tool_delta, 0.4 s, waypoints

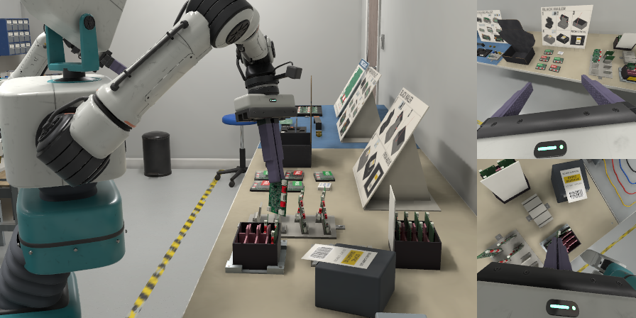R 69 306 1162, 12 95 -30, -77 -9 -63, 1. L -252 158 1570, 76 61 20, 25 0 -97, 128. Base. Camera 474, -1 22 97, 100 2 0

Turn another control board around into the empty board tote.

R512532507481495564499 L500500500 B500500500
